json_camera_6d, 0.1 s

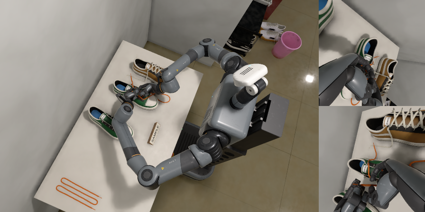R -128 -73 1425, -89 45 2, -14 -33 93, 4, tips 18 32 108, 25 60 109, 6 44 75, -13 40 67. L -131 -98 1394, 59 -66 45, 57 -5 -82, 0, tips 17 -39 108, 24 -51 109, 6 -44 69, -13 -41 61. Base. Camera 1452, 11 -34 -93
{"right": {"position": [-0.128, -0.073, 1.425], "rotation": [-0.425, -0.830, -0.361, -0.142, -0.333, 0.932], "gripper": 0.004, "thumb": [0.018, 0.032, 0.108], "index": [0.025, 0.060, 0.109], "middle": [0.006, 0.044, 0.075], "ring": [-0.013, 0.040, 0.067]}, "left": {"position": [-0.131, -0.098, 1.394], "rotation": [-0.567, -0.746, -0.351, 0.572, -0.049, -0.819], "gripper": 0.000, "thumb": [0.017, -0.039, 0.108], "index": [0.024, -0.051, 0.109], "middle": [0.006, -0.044, 0.069], "ring": [-0.013, -0.041, 0.061]}, "base": [0.000, 0.000, 0.000]}

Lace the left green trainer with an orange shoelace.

{"right": {"position": [-0.128, -0.073, 1.425], "rotation": [-0.426, -0.830, -0.360, -0.142, -0.332, 0.933], "gripper": 0.000, "thumb": [0.018, 0.037, 0.108], "index": [0.025, 0.055, 0.109], "middle": [0.006, 0.044, 0.075], "ring": [-0.013, 0.040, 0.067]}, "left": {"position": [-0.131, -0.098, 1.394], "rotation": [-0.566, -0.746, -0.351, 0.572, -0.049, -0.819], "gripper": 0.000, "thumb": [0.017, -0.041, 0.107], "index": [0.024, -0.049, 0.108], "middle": [0.006, -0.044, 0.068], "ring": [-0.013, -0.041, 0.061]}, "base": [0.000, 0.000, 0.000]}
